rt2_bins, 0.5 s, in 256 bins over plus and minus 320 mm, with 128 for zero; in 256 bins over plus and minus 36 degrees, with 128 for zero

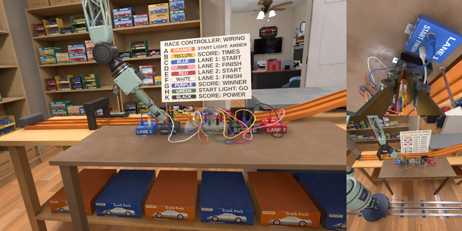R 558 529 80, 55 14 -82, -25 97 -1, 11. Base. Camera 758 -313 303, -16 95 -25, 99 15 -7

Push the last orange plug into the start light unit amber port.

0 127 132 126 128 128 128 254 128 128 128
